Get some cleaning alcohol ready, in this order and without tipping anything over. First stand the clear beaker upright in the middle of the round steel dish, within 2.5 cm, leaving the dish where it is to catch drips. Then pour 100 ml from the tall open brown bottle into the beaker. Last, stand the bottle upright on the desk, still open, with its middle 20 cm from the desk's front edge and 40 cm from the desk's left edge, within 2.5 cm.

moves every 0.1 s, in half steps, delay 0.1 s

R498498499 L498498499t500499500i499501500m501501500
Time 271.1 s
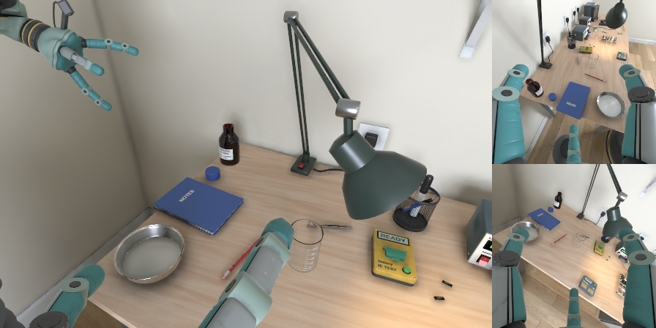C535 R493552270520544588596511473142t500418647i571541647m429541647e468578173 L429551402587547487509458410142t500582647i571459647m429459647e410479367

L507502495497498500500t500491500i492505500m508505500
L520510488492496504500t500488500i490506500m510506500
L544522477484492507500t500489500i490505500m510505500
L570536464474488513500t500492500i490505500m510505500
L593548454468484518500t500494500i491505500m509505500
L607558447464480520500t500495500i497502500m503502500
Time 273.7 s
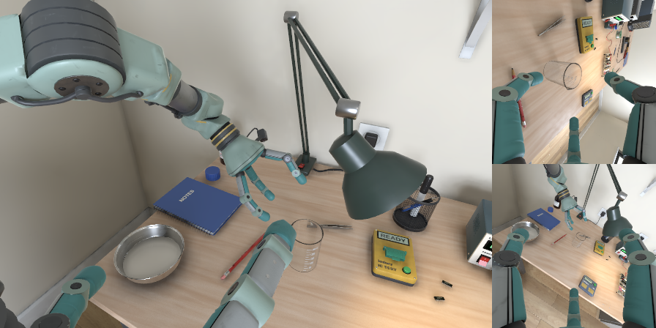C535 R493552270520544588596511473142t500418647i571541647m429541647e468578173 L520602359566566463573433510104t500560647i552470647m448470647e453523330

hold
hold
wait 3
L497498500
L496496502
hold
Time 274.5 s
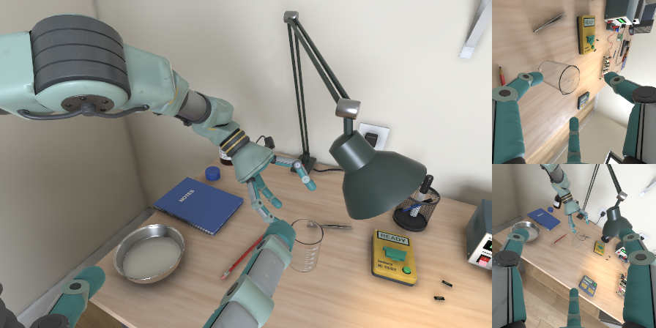C535 R493552270520544588596511473142t500418647i571541647m429541647e467578173 L524604357565566463574435515104t500560647i552470647m448470647e454526329

L494494501
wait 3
L497498500
hold
L503506500
L512520494
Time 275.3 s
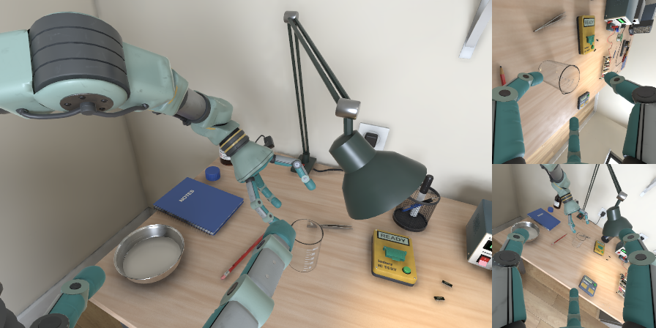C535 R493552270520544588596511473142t500418647i571541647m429541647e467578173 L523604357565566463574435515104t500560647i552470647m448470647e454526329

L526542487
L541566481e507582503
Re500504503 L546584475e506606502
L546592475498500499500e502612507
L536586478e498604512
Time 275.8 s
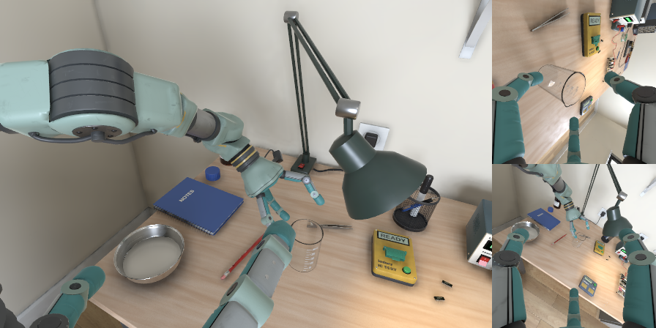C535 R493552270520544588596511473142t500418647i571541647m429541647e467578173 L530614354565566463575435515104t500560647i552470647m448470647e455535329

L527572483
L514552488
hold
hold
hold
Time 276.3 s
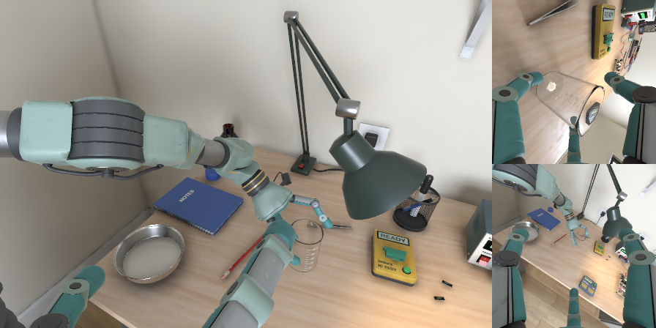C535 R493552270520544588596511473142t500418647i571541647m429541647e467578173 L534626351565566462574435515104t500560647i552470647m448470647e454549330

Lt500493500i496503500m505502500
hold
Li496503500m504503500
Lt500499500i495502500m504503500
Li495502500m504503500
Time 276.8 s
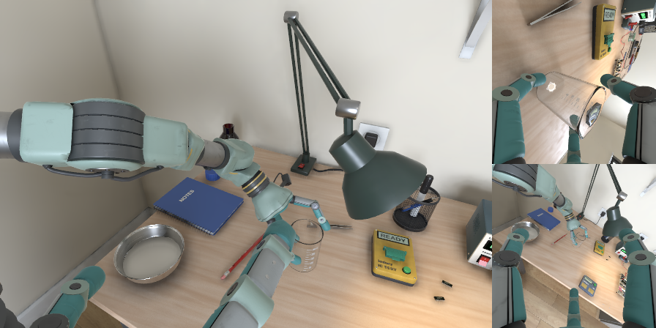C535 R493552270520544588596511473142t500418647i571541647m429541647e467578173 L534626351565566462574435515094t500553647i548472647m452472647e454550330

Lt500499500i495502500m505502500
Lt500498500i496503500m505502500
Lt500497500i496503500m504502500
Lt500495500i496503500m504503500
Lt500495500i496502500m504503500
Lt500499500i499500500m500501500
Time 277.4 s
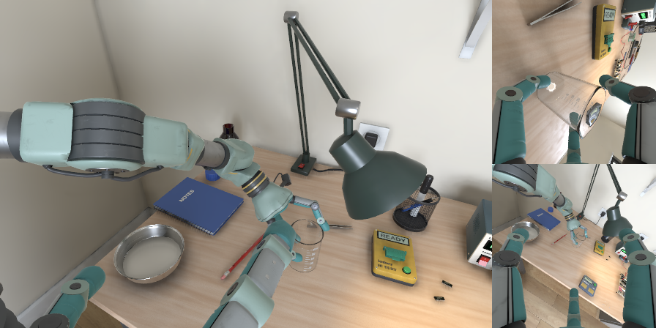C535 R493552270520544588596511473142t500418647i571541647m429541647e467578173 L534626351565566462574435515082t500550647i542476647m458476647e454550330

Lt500495499i492504499m508505499
Lt500488498i484509497m516509497
Lt500484498i479512495m523513495
hold
Li482507496m523513494
Li482505496m522513494
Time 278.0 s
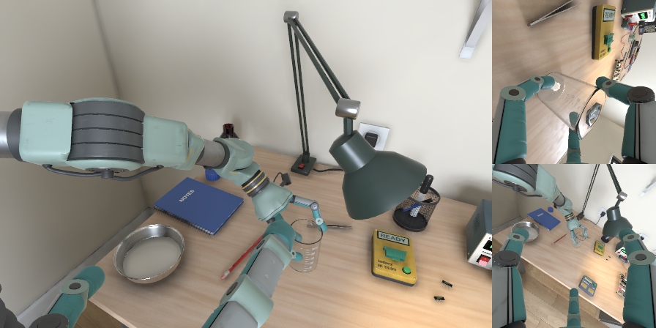C535 R493552270520544588596511473142t500418647i571541647m429541647e467578173 L534626352565566462574435515075t500546646i538481646m459476646e454550330

Li482504496m521513495
Li481504496
hold
Li481503496
L496490499
L493474499i480502496m520514495
L484448500
L472416500500500500500
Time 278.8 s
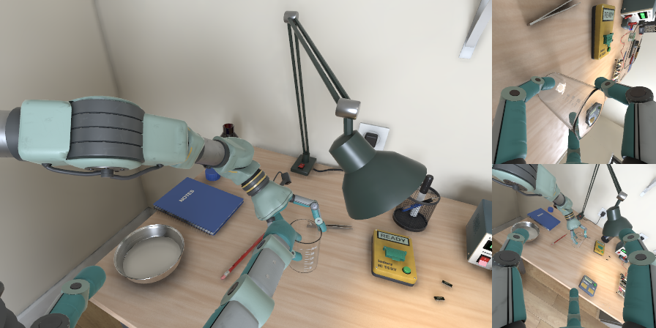C535 R493552270520544588596511473142t500418647i571541647m429541647e467578173 L534625351565566462574435515074t500544646i536480646m458475647e454549330

L444406499502502501500
L413414497503502502500
L382438498503504505500t500491498i483502496m522514495
L363464498504504508500
L353480498505506509500
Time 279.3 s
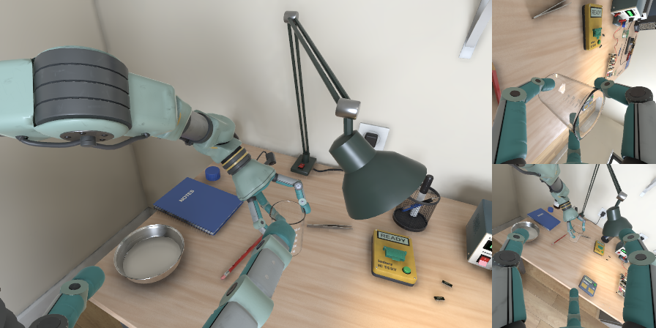C535 R493552269520544588596511473142t500418647i571541647m429541647e467578173 L522611351564567463575436514073t500543646i535479646m457475647e455533323

L350490498505506509500
L349494497505506509500
L347496496505506509500
L346496497505506509500
L346496497504506508500
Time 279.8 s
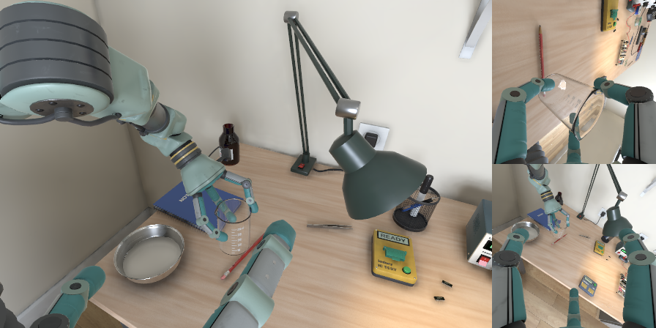C535 R493552270520544588596511473142t500418647i571541647m429541647e467578173 L494609351559572464579439509073t500543645i535478646m457475647e454523318

L348494498504506508500t499493499i483501496
L348496498503506510500
L350496498504504511500e498500524
L356496498505504509500t499493500m524513495e500508526
L373496498504504508500e502512527
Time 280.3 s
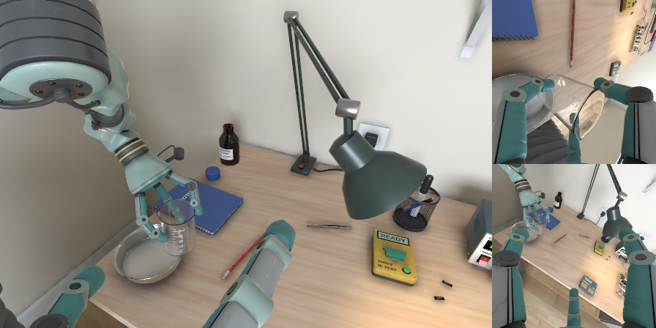C535 R493552270520544588596511473142t500418647i571541647m429541647e467578173 L466609350554576464582444505073t500543645i535478646m457475647e453519321

L399496498503504505500
L432496499
L459498500500502503500
hold
L492498501
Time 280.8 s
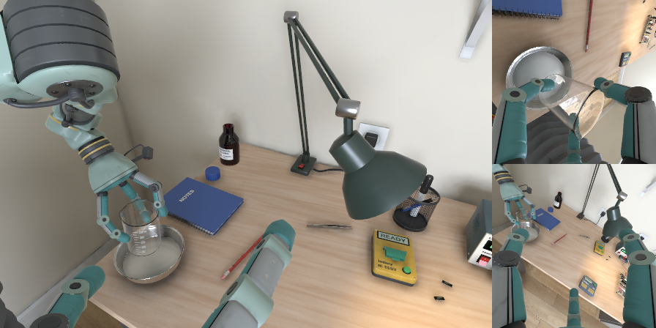C535 R493552270520544588596511473142t500418647i571541647m429541647e468578173 L450609350551578465584446502074t500543646i535478646m457475647e453520325

hold
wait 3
L497508500497500498500
L499518502495500493500
L499536504492500488500
L501548506488500483500t499493499i484502497m525512495
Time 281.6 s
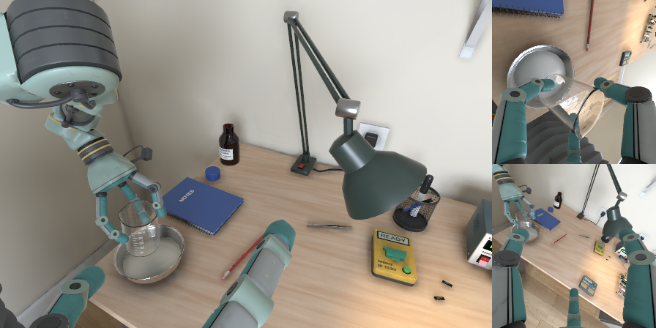C535 R493552269520544588596511473142t500418647i571541647m429541647e468578173 L450610350552577464584445503074t500543646i535478646m457475647e453522329

L499556507487500482500
L499556504488500483500
L498546503492500488500
L499534502
L497520500
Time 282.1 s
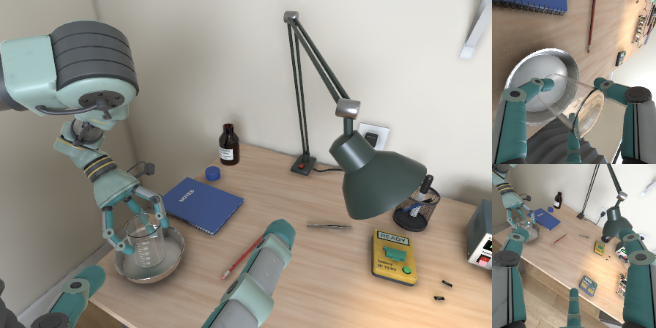C535 R493552270520544588596511473142t500418647i571541647m429541647e468578173 L450619350559570458578438507074t500543646i535478646m457474647e452530340

L497510500
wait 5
L500500500
hold
hold
hold
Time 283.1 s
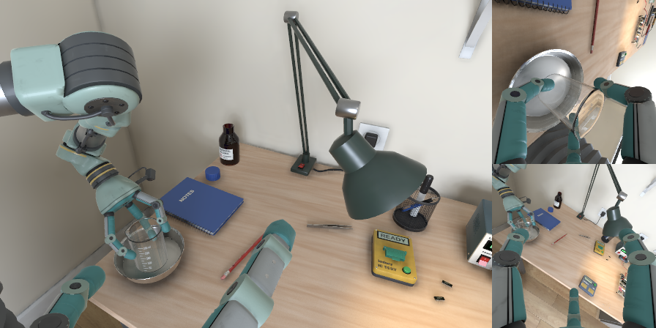C535 R493552270520544588596511473142t500418647i571541647m429541647e468578173 L451622350560569458577437507074t500543646i535478646m457474647e452533342

Lt499497500i492501499m513507499
Lt500499500i499500500m500500501
Lt500502500i501499500m499499500
Lt500503500i503498500m498499500
Lt500504500i504498500m498499499
Lt500509500i510494500m494497499
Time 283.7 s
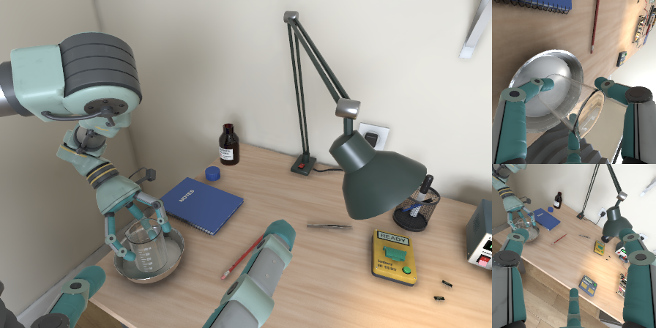C535 R493552270520544588596511473142t500418647i571541647m429541647e468578173 L451622350559569458577437507078t500545646i536477646m454473647e452533341

Lt500509500i510495500m493496499
Lt500507500m496498500
Li504499500m501501500
Lm503503500
L497496500t500501500
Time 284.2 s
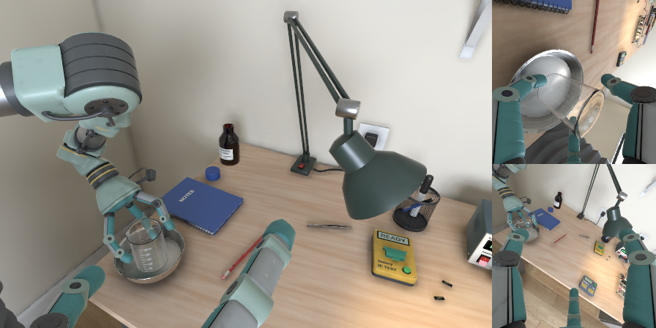C535 R493552270520544588596511473142t500418647i571541647m429541647e468578173 L451622350560569458577437507097t500555646i547472646m449470646e452533342

hold
L497492500
L497490500
L497488500
L498486499
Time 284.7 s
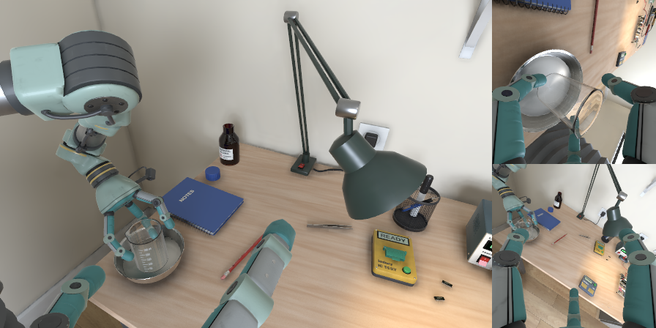C535 R493552270520544588596511473142t500418647i571541647m429541647e468578173 L451622350560568458577437507095t500556646i547472646m451472646e452532342

L498484499
L498482499
L499486502
L499490502
hold
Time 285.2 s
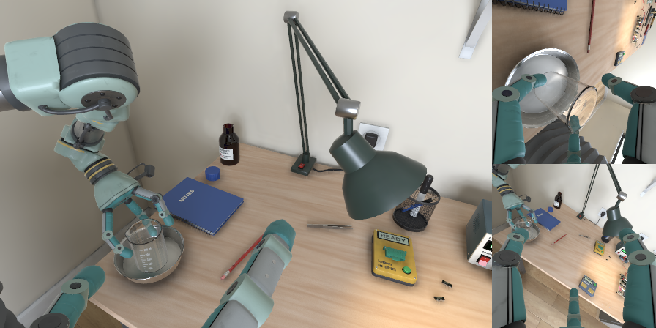C535 R493552270520544588596511473142t500418647i571541647m429541647e468578173 L451619350559569458577437507095t500556646i547472646m451472646e452530341

hold
hold
L495480503t500504500i504498500m497498500e501492493
L491458505
L480426512i504498500
L471402523500498500500
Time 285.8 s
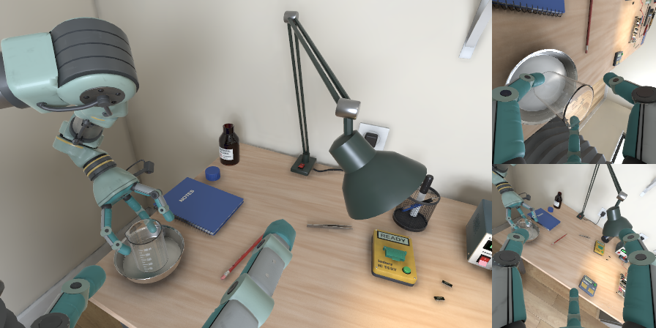C535 R493552270520544588596511473142t500418647i571541647m429541647e468578173 L450616351560569458577437507101t500559646i550470646m449471646e452529341

L473398550500488497500t500501500
L483408579500478497500
L503436605499466494500e468444553
L521462621499456494500e469464555
L533482629501452493500e473482553
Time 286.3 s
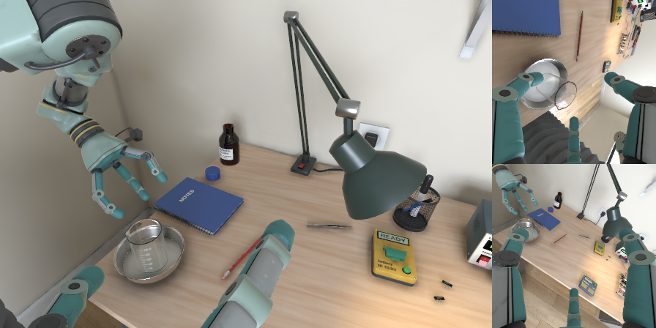C535 R493552270520544588596511473142t500418647i571541647m429541647e468578173 L448600363565568465575436516103t500560646i552470646m449471646e447515346

L538492632501448493500e477490548
L540496632501448493500
L540496632501446493500
L542496631501446493500
L542496631501446493500
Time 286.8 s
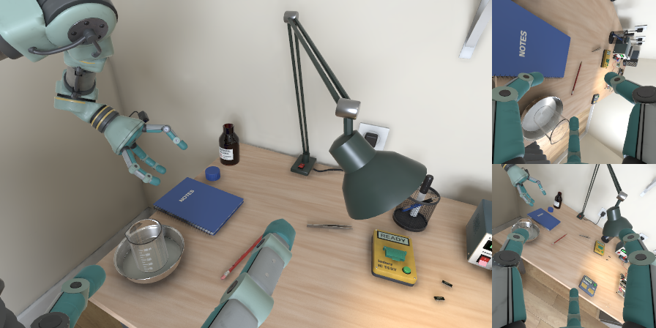C535 R493552270520544588596511473142t500418647i571541647m429541647e468578173 L455599388575565488564433539103t500560646i552470646m449471646e442512355

L542496631501448493500
L542498631501448493500e503524512
L542498631501448493500
L543498632501446493500
L543496632501446493500
